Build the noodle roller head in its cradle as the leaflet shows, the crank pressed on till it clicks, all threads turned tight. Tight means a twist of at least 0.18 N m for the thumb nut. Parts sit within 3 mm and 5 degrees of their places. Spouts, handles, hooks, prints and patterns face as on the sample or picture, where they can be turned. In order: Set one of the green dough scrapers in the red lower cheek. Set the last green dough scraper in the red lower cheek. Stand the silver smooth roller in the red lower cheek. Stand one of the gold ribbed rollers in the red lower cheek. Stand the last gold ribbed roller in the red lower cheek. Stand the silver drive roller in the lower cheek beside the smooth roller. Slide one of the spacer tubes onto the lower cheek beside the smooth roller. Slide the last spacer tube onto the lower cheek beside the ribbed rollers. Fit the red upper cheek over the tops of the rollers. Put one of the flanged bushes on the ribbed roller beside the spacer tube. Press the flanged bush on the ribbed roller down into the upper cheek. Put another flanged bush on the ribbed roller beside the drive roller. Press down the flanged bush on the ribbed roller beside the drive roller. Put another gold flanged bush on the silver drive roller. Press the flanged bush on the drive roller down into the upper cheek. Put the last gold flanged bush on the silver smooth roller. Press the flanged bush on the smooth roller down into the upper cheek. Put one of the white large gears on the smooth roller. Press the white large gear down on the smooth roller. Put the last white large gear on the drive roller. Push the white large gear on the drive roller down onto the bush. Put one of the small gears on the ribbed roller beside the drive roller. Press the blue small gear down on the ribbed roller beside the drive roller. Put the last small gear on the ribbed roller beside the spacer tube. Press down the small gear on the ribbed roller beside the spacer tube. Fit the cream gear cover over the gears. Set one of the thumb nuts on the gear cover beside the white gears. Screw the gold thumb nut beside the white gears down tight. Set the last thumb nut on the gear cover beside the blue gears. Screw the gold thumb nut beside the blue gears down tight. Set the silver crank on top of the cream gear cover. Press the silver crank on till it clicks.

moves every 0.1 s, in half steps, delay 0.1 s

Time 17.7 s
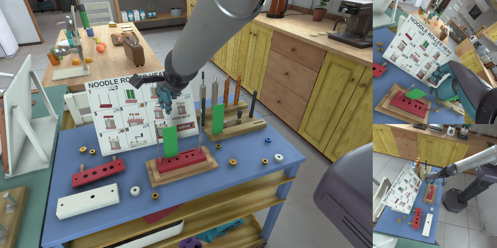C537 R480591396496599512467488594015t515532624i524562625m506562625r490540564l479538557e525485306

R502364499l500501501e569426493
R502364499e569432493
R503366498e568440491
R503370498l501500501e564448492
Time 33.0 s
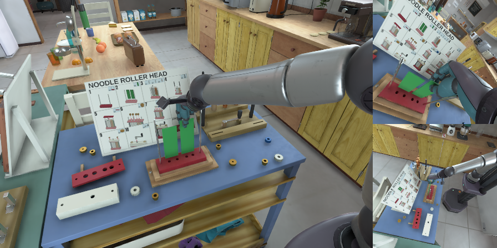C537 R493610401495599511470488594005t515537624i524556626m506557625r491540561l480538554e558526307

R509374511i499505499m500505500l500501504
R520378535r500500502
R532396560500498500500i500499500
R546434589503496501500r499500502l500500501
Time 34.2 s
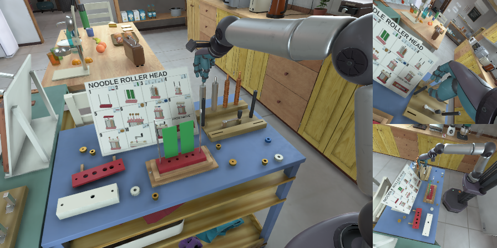C537 R512588440494599513464486592023t515528624i523565625m506566625r490540566l479539560e564527330

R564526623506494501500
R563528619
R559532612503494501500
R551538596
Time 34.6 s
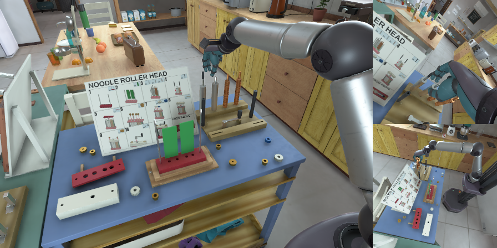C537 R521593461494599515461484591023t515528624i523565625m506566625r490540566l479539560e566535346

R541542574503496501500
R528538546
R515532523
R507520510
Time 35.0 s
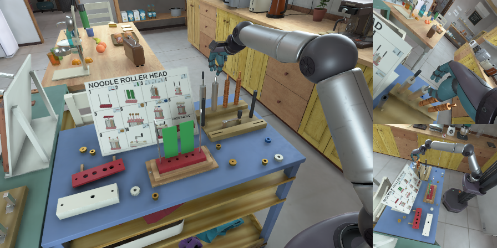C537 R528600475493599515459484590023t515528624i523565625m506566625r490540566l479539560e569543359

hold
hold
hold
hold
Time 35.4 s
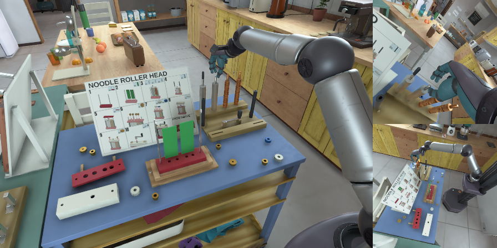C537 R529602477493599516459483590023t515528624i523565625m506566625r490540566l479539560e570545360

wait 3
R502508496t500505500i500495500m500496500
R502518496
R501530497t500505500i500494500m500495500
R502536499t500505500i500494500m500495500
R502534499t500505500i500494500m500495500
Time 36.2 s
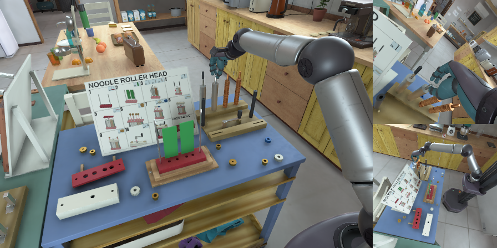C537 R529605477493599516459483590014t515532624i523560626m506561625r490540566l479539560e570545360

R503526498t500505500i500494500m500495500
Rt500505500i500494500m500495500
Rt500501500i500497500m501500500
R502502499t500505498i499497498m500499499r500500499l500500499
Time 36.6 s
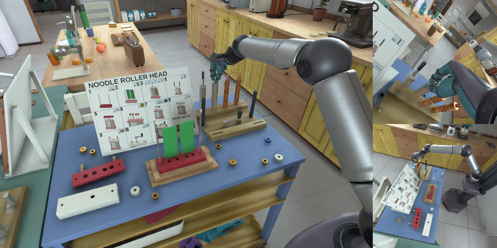C537 R529610477493598516459483590003t515537625i524554626m506556626r490540566l479539560e570545361

Rt501510496i499496497m500497497r500500497l500500498
Rt501512495m500495497l501500497
Rt501508497r500500497l501501497
Rr500500497
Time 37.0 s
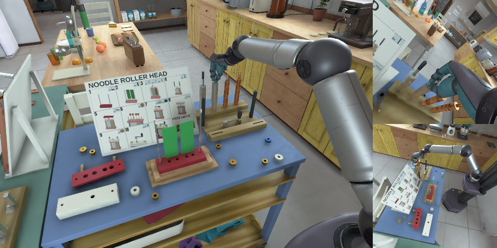C537 R529610477493599516459483590000t515540624i524553625m506557625r490540563l479539557e569546361

Ri498496499r500500497l501501498
Rt501508498m499494498r500500497l500500498
hold
Rt501509497r500501497l500500498
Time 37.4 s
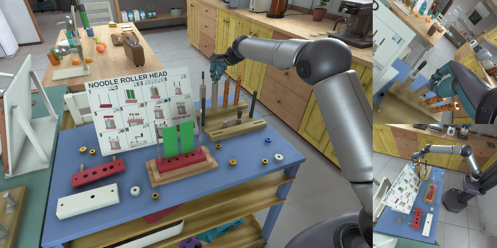C537 R529610477493599516459483590001t515539624i523553625m506556625r490540560l479540554e569546361

Ri499495498l500501498
R502498499t501510497
R502494499r500501499l500501499
R502484499
R502470496
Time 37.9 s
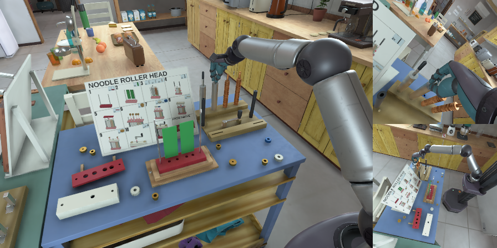C537 R529610477493599516459483590000t515539624i524553625m506556625r490541557l478541552e569546361

R502448496r499501499l500501499
R504426495
R503408491
R505390482e497480478
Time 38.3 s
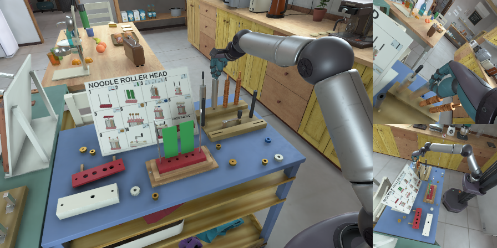C537 R529604476493599516459483590000t515539624i524552625m506556625r490542556l478542551e570544360

R507386467
R509392448
R511406429500502500500m500493497r500501500
R516426408
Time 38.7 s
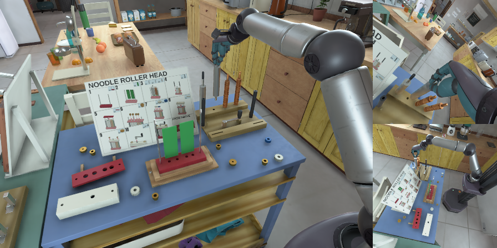C537 R529586472493598516459483590000t515539624i524552625m506556625r490542556l478542551e570539355

R518448388500502500500
R521470374500502500500
R518490364500504500500
R515502359
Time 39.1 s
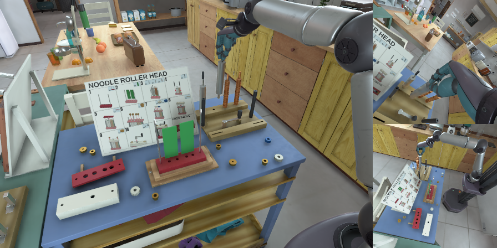C537 R532577456493598516460482590000t515539624i524552625m506556625r490543556l478542551e574528338

R508510356
R501512356498504501500
R491514358
R478514361499504498500
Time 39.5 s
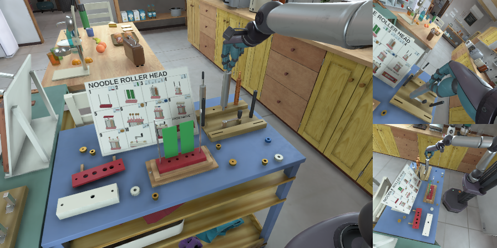C537 R534578432493598517462482591000t515539624i524552625m506556625r490543556l478542551e582519318

R465516365499504498500
R449516371
R433516379
R418514389500504500500
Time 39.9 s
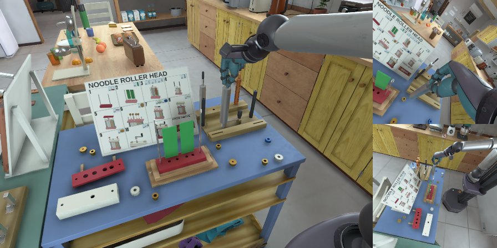C537 R529581409494598516464483592000t515539624i524552625m506556625r490543556l478542551e592517304

R405514399
R395516409500504500500
R388518423498504501500
R383522438
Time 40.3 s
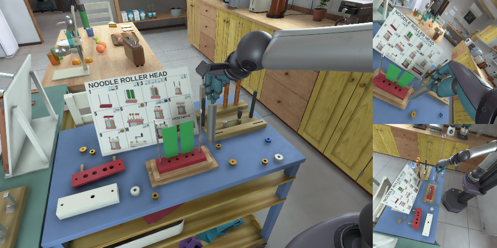C537 R514584392495598517466482592000t515539624i524552625m506556625r490543556l478542551e594517303

R383528457498504501500
R389534477
R400540496
R416542514t500510496i499496499m500493496
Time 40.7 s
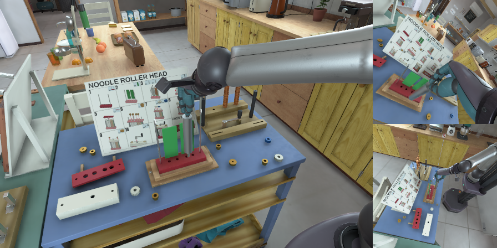C537 R494589383495599516468483593000t515539624i524552625m506556625r490543556l478542551e582518307

R434538524
R454530528
R471522526
R484512520
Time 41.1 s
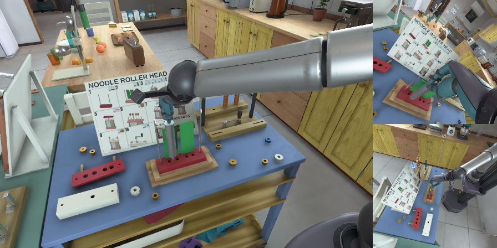C537 R481596386495599516468484593000t515539624i524552625m506556625r490543556l478542551e569521312

R493506512
R499500506
hold
hold
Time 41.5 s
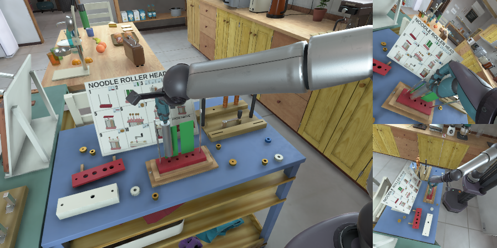C537 R479598389495599516468483593000t515539624i524552625m506556625r490543556l478542551e566523314

hold
hold
hold
hold
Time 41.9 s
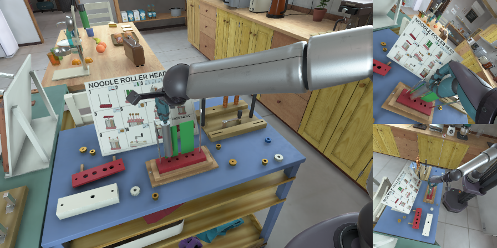C537 R479598389495599516468483593000t515539624i524552625m506556625r490543556l478542551e566523314

hold
R503498498500502500500
hold
R501500497
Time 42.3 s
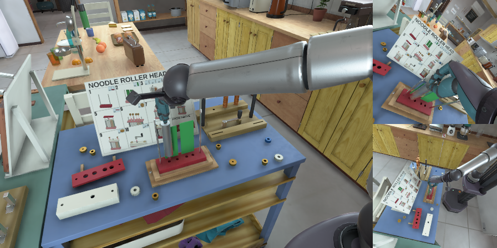C537 R479598389495599516468483593000t515539624i524552625m506556625r490543556l478542551e566523314

R499500496
R499500496
R501500494
R502500496
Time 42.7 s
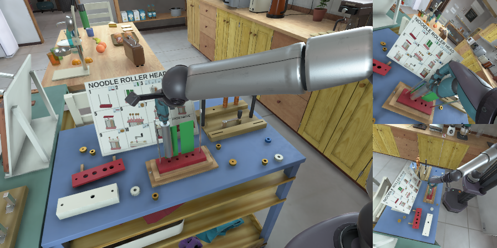C537 R478599389495599516469483594000t515539624i524552625m506556625r490543556l478542551e565523314

hold
hold
R502498499
hold
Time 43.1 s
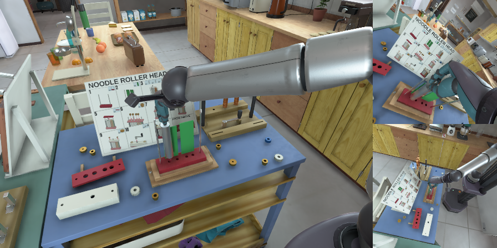C537 R478599389495599516469483594000t515539624i524552625m506556625r490543556l478542551e565523313

hold
R503496498
hold
hold
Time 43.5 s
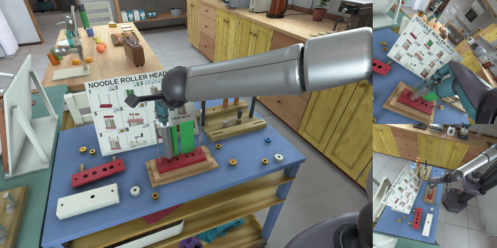C537 R478600389495599516469483594000t515539624i524552625m506556625r490543556l478542551e565523313

hold
hold
hold
hold
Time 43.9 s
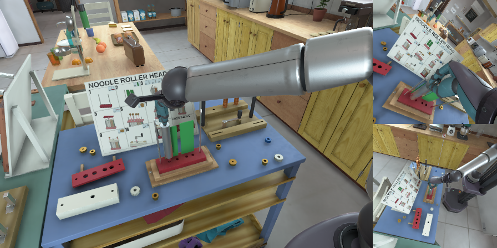C537 R478600389495599516469483594000t515539624i524552625m506556625r490543556l478542551e565523313

R503500498
R503502498
R503504498
R502506499
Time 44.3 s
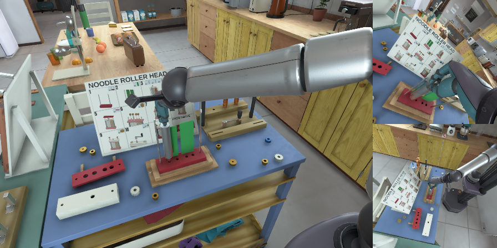C537 R478600388495599516469483594000t515539624i524552625m506556625r490543556l478542551e565523313

R502508499
R502510499
R502496499
hold
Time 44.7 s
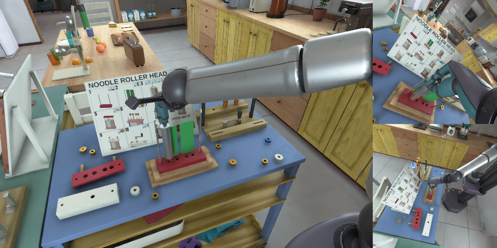C537 R478601388494599516469483593000t515539624i524552625m506556625r490543556l478542551e564523313

hold
R503496498
hold
hold
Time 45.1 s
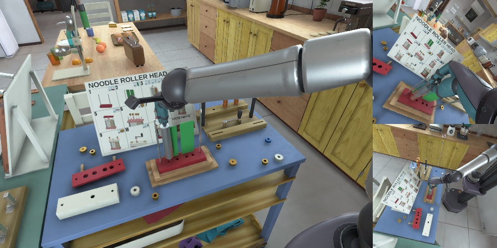C537 R478601389495599516469483594000t515539624i524552625m506556625r490543556l478542551e565523314

hold
R503492498
R503490498
hold
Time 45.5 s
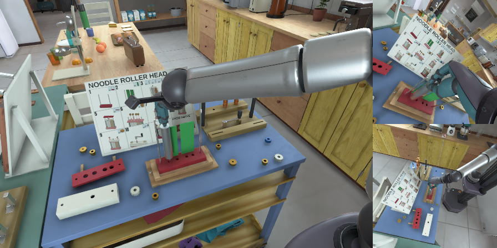C537 R478601388495599516469483594000t515539624i524552625m506556625r490543556l478542551e565523313

R502492499
hold
R502494499
hold
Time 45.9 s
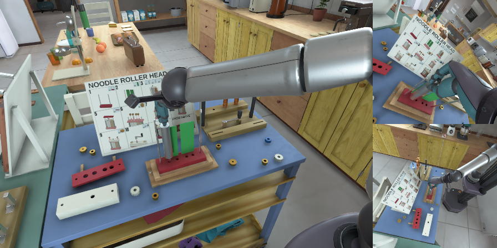C537 R478600388495599516469483594000t515539624i524552625m506556625r490543556l478542551e565523313

Rt499510497i499497499
hold
hold
hold
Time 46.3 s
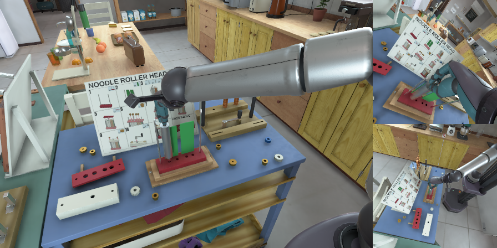C537 R478600388495599516469483594000t515539624i524552625m506556625r490543556l478542551e565523313

hold
hold
hold
hold
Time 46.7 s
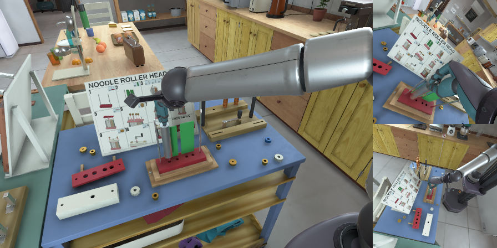C537 R478600388495599516469483594000t515539624i524552626m506556625r490543556l478542551e565523313

R503498498
R502498496
R502502496
R502504496
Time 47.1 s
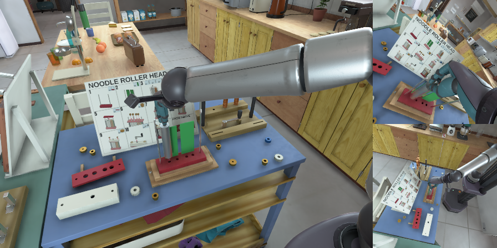C537 R478600388495599516469483594000t515539624i524552626m506556625r490543556l478542551e565523313

R503506498
R502508499
R502508499
R502508499
